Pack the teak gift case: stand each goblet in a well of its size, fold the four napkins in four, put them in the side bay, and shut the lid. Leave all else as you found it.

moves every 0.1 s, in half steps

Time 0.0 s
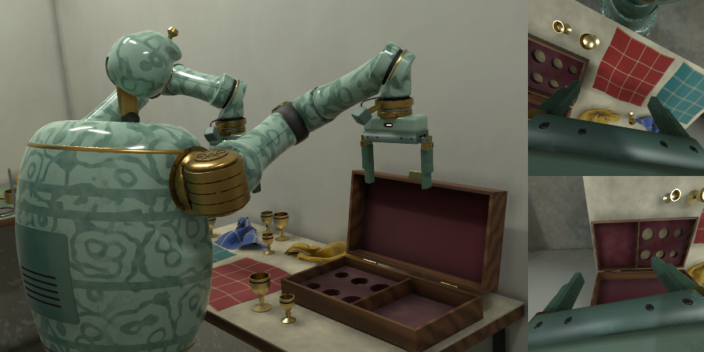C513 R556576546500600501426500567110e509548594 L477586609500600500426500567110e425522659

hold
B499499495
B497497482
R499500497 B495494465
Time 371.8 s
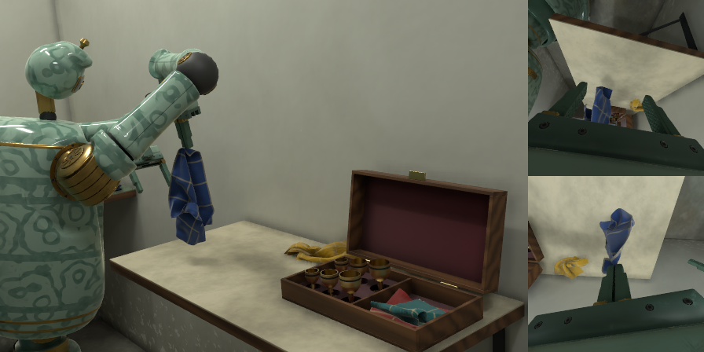C513 R443570674511599508421504561001e462518601 L410607722536579451580500560090e318564747

hold
hold
R498498499500498500500
R497498501500496500500
R496498503498490499500
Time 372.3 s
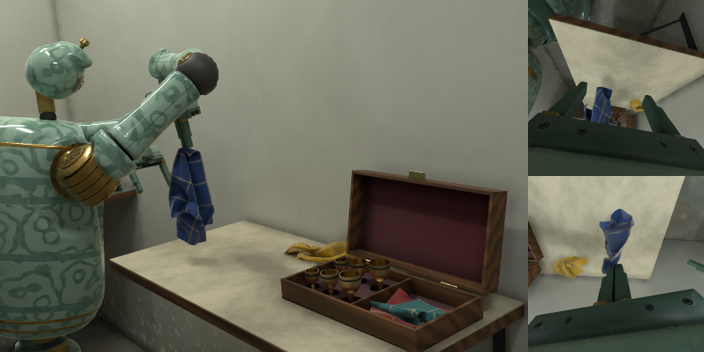C513 R443570674511599509420504560001e462518601 L410607722536579451580500560090e318564747

R494498504498484499500
R493498505498482499500
R491498504496480498500
R491498504496478498500
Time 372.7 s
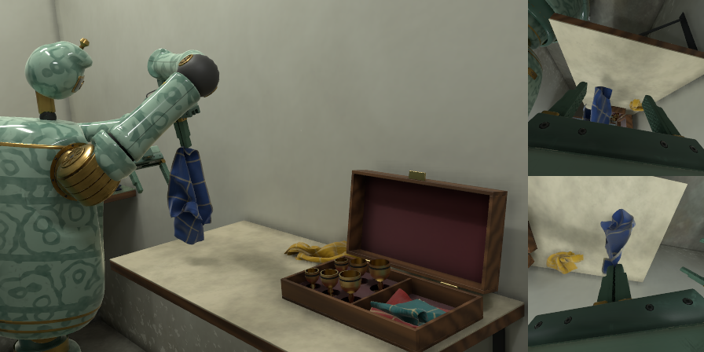C513 R442570675511599508413505549001e462520603 L410607722536579451580500560090e318564747

R491498504496478498500
R493498505496478498500e505516512
R493498505496478498500e504516513
R491498504498476499500e502510510
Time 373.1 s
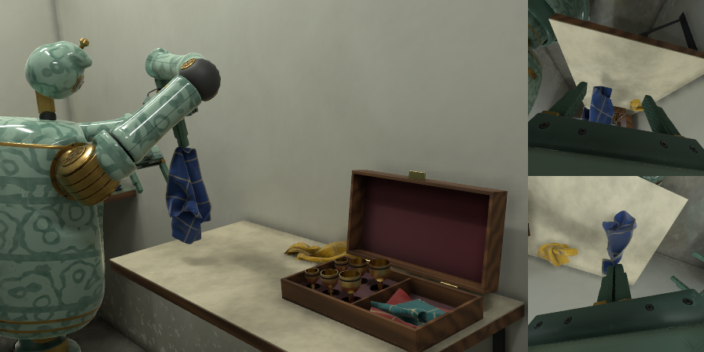C513 R440569676510599508406507534001e462522606 L410607722536579451580500560090e318564747

R490496506498476499500
R490496506496478498500
R491498504496478498500
R491498504496478498500
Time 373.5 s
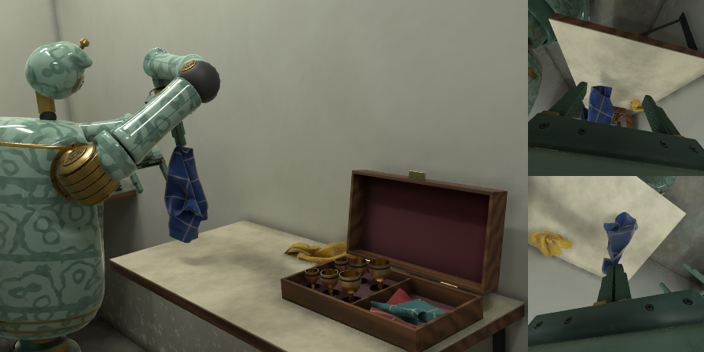C513 R438569678510599508402508518001e462523608 L410607722536579451580500560090e318565747

R493498505498478499500
R491498504497478501500
R491498504496478498500
R493496505496478498500
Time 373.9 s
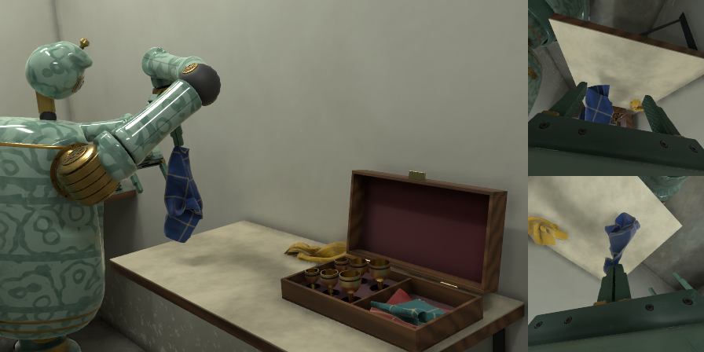C513 R437569679509599507400509501001e462525610 L410607722536579451580500560090e318565748

R493496505496478498500
R491498504496478498500
R491500504498478499500
R493500505498478499500
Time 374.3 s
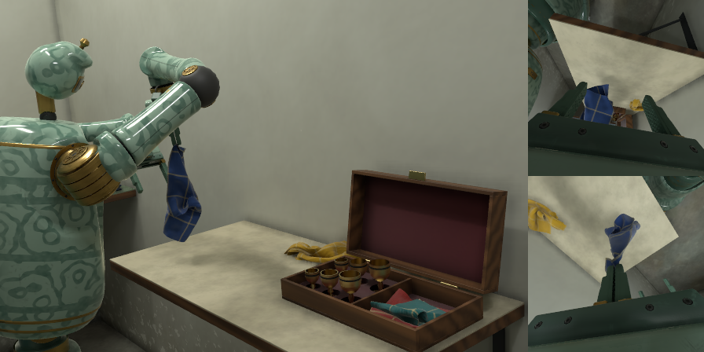C513 R435569680509599507402510485001e461526612 L410607722536579451580500560090e318565747

R493500505496478498500
R493500505496478500500
R493502505497478501500
R494502504498478499500
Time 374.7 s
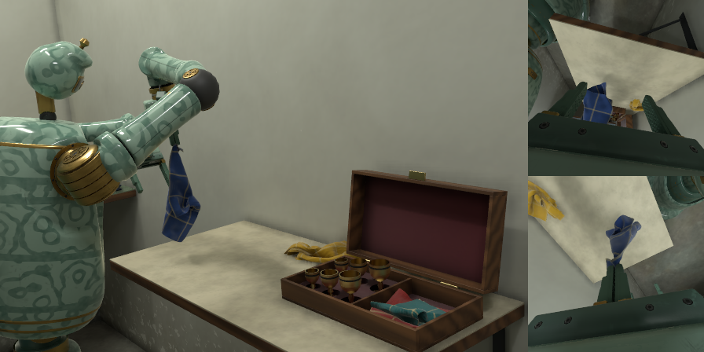C513 R434569681508599506406509469001e461528614 L410607722536579451580500560090e318565748

R494502504498478499500
R495502504496478498500e500516513
R495502504496478498500
R495504504497478501500
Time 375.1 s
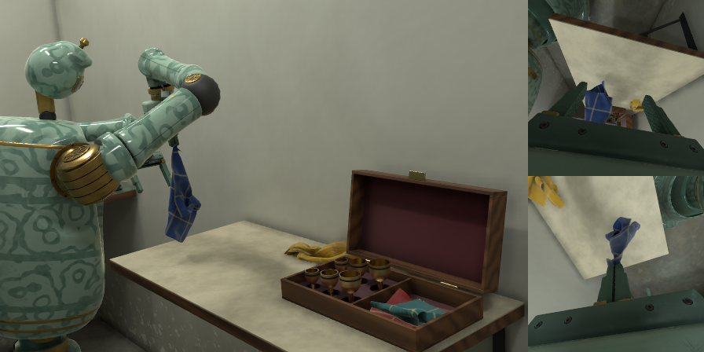C513 R433569682508600506412510453001e461531617 L410607722536579451580500560090e318564747

R494504504497478501500
R495504504498476499500
R495504504498476499500
R495506504498478499500
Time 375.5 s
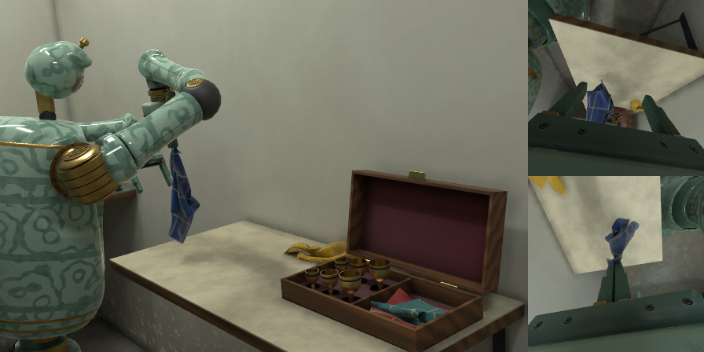C513 R432571683506600506421509439001e461534619 L410607722536579451580500560090e318564747

R496504503496478498500
R496504503496478500500
R498506504497478501500
R501508503498480499500
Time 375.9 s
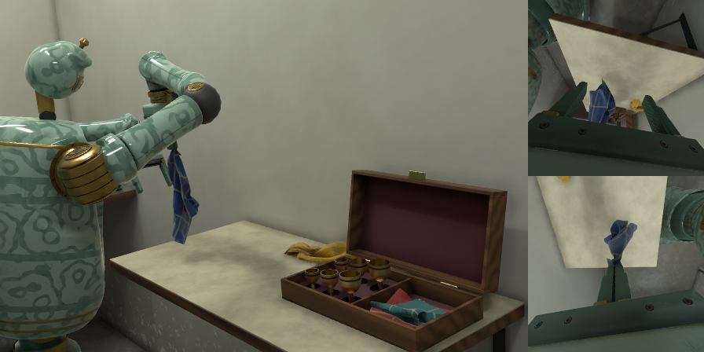C513 R431572684506600504432507427001e460537620 L410607722536579451580500560090e318564747

R502510501498484499500
R504514500
R509520500500496500500
R512522499
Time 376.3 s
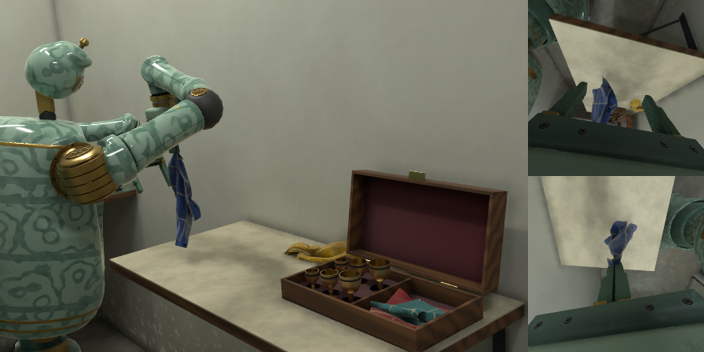C513 R432575685506600504438507422001e462540621 L410607722536579451580500560090e318564747

R513522497e512528499
R511518497 Le500494500
R511516497
R508510497
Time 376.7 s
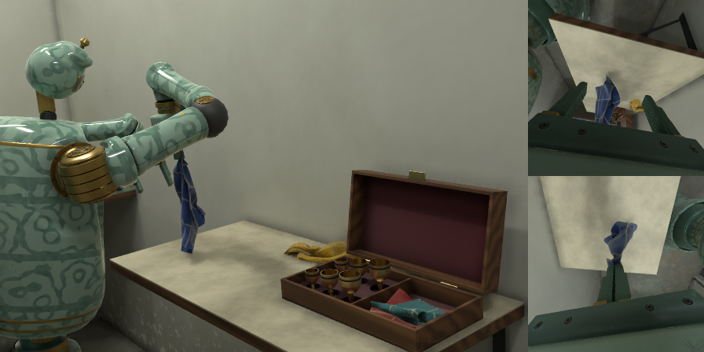C513 R435579684506600504438507422001e464544620 L411606722537579451580500560090e318563747

R504508497
hold
R500500500
hold
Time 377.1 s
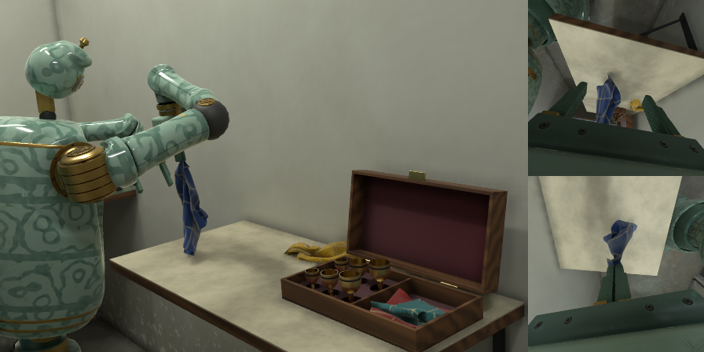C513 R436581684506600504438507422001e464545620 L410607722536579451580500560090e318564747

hold
hold
hold
hold
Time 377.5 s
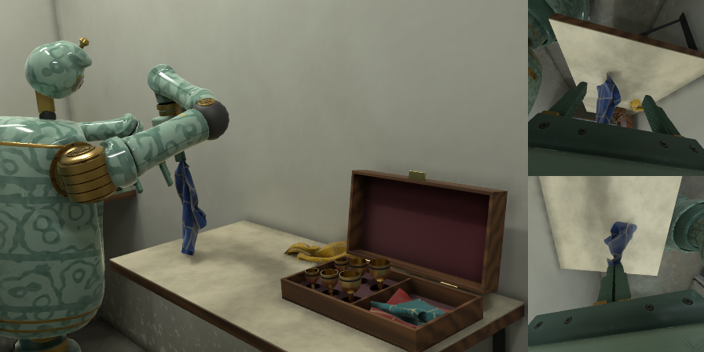C513 R436581684506600504438507422001e464545620 L410607722536579451580500560090e318564747

hold
hold
hold
hold
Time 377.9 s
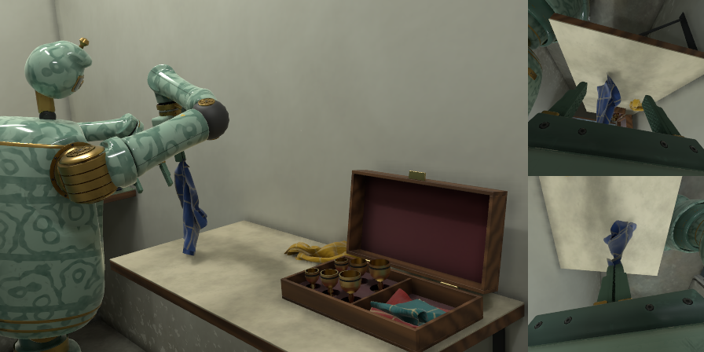C513 R436581684506600504438507422001e464545620 L410607722536579451580500560090e318564747

hold
hold
hold
hold
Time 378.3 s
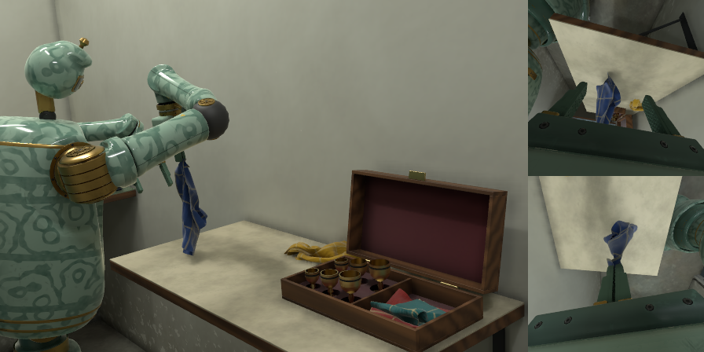C513 R436581684506600504438507422001e464545620 L410607722536579451580500560090e318564747

hold
R501502498 L501500498
R505506498 L501500494502500501497
R510510498499500502500 L503498490503500504500
R514516498 L505498487504500505496
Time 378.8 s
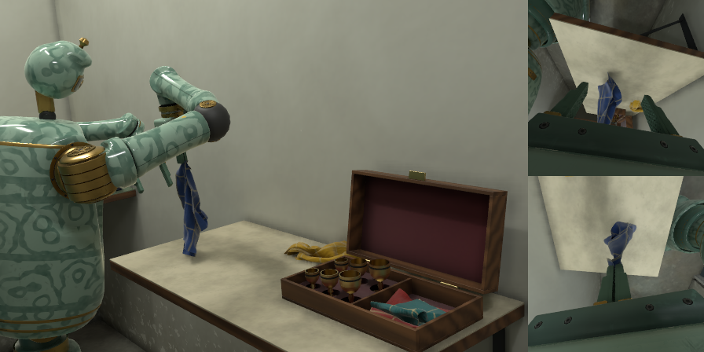C513 R437582684505600504438506422001e465547620 L411607721535581452580500560083e319563748

R517522497 L505498482506500505500
R520524497497500501500 L506498480508498506500
R521524498 L505498482509498505500
R521524498 L504500484509500505496
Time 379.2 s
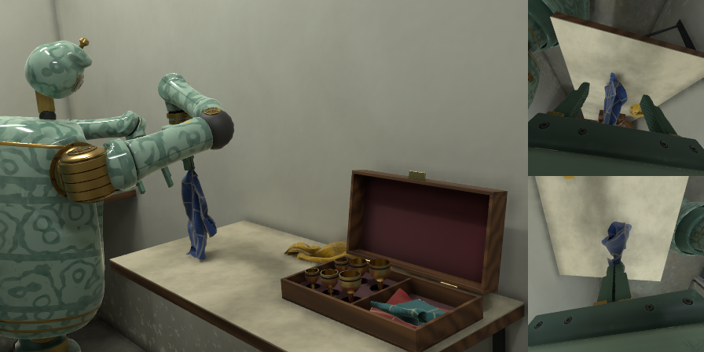C513 R442588684504600503438505422001e466551619 L412607717532584457580500560079e322562748

R521524498 L503498486506500505500
R521524499 L504498488504500505500
R521526499 L504498488504500505500
R520526497 L504498488506500505496
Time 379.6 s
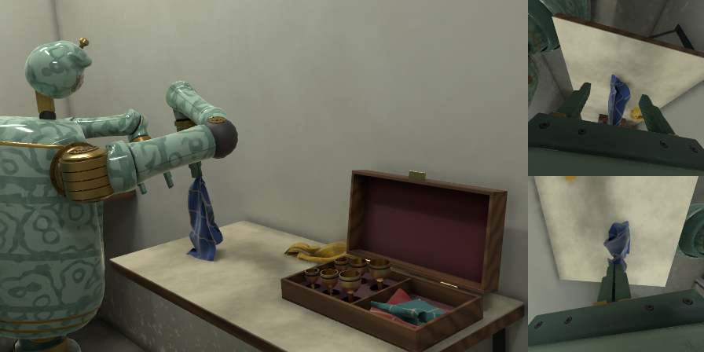C513 R446593684504600503438505422001e468556617 L413607715529587461580501560075e325561749

R521524498500502500500 L504498488507500504500
R521524498e506530492 L504498488505500503500
R521524499500502500500 L501498489504500505500
R521524499501504498500 L501500489504502505497
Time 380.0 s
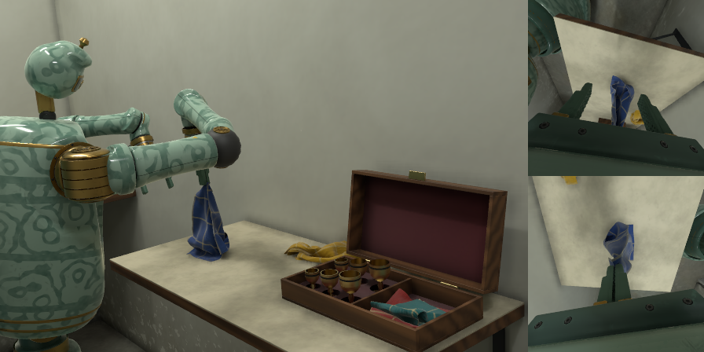C513 R451599684504600503437505423001e470562616 L414606713526590464580500560072e328560749

R521526498500508500500 L503500490505502503500
R521526498502510501500 L503498490505500503500
R521524498502510501500 L503498490
R521524499500510500500 L503498490504500502497
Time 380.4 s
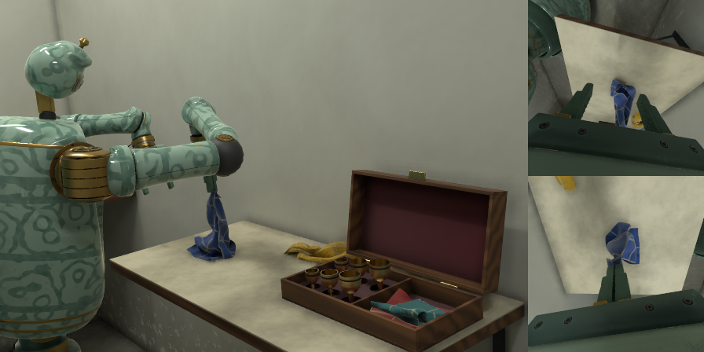C513 R456605683504600503431505428001e471566614 L414606711525591467580500560069e331559749

R521524499500510500500 L502498492504500505500
R521524499500510500500 L502498492504500505500
R521524498503510499500 L503498490505500503500
R521524498503510499500 L503498490505500503497
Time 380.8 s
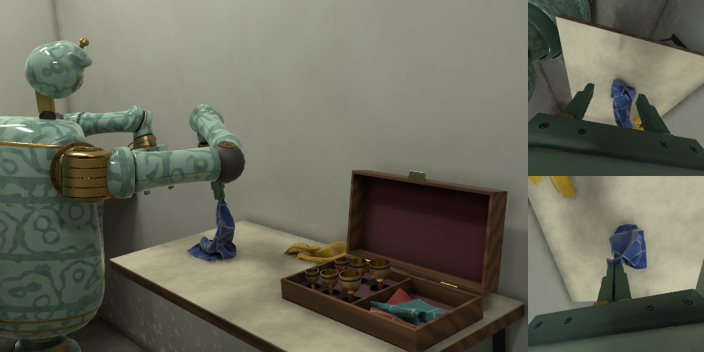C513 R460610683504600503426505433001e471570613 L415606709522593471580500560066e334558749

R521524498500510500500 L502498492
R521526498500512500500 L502500492503500504500
R521524499502514501500 L501500489504500505500
R521524498502516501500 L501498489505500503497
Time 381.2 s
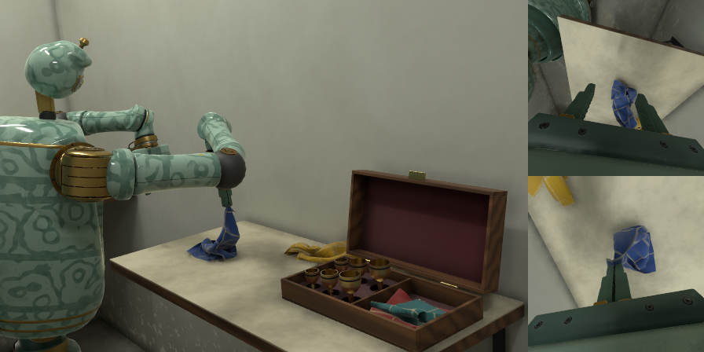C513 R465615683504600503421505439001e471574611 L416606707520594473580501560066e337556749

R523522498500518500500e499520497 L503498490505500503500
R521522498500520500500 L503498490505500503500
R521524498502520501500 L503498490504500505500
R523524498503518499500 L503498490504500505496
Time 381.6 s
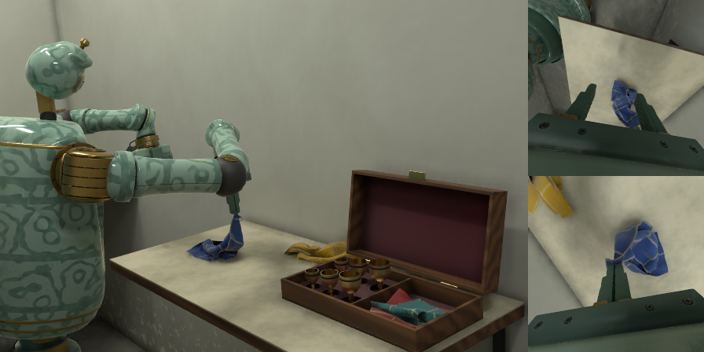C513 R469620683504600503413505451001e472577610 L416606706518595476580500560063e340555748

R523524498503520499500 L503498490
R521524498502520501500 L503498490504500502500
R523522498500518500500 L501498489505500503500
R523522498500520500500 L501498489504500505497e519480494
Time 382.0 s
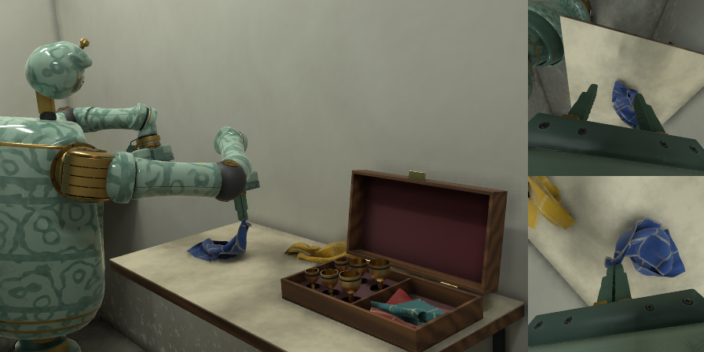C513 R475626683504600503407505464001e471580610 L417606704516597479580500560059e344553748

R521522499502520501500 L503498490504500505500e518486496
R519520498502522501500 L503498490505500503500e522488493
R521518499502522501500 L504500488507500504500
R521516499503522499500 L504498488507500504496
